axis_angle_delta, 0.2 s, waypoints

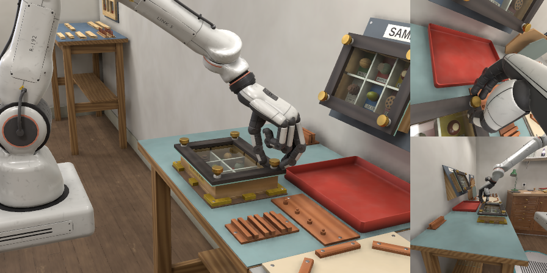R 621 -143 91, -1 -1 -100, 76 -65 0, 31, tips 21 40 176, 34 92 178, 9 93 178, -14 57 94, -30 55 85. Base. Camera 13 -1145 555, 37 87 -33, 92 -39 1

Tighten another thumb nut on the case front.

position: 0.0 0.0 0.0; rotation: 0.39 -0.64 -0.66 0.6; gripper: 3.2; thumb: 0.0 0.0 0.0; index: 0.0 0.0 0.0; middle: 0.0 0.0 0.0; ring: 0.0 0.0 0.0; little: 0.0 0.0 0.0
base: 0.0 0.0 0.0
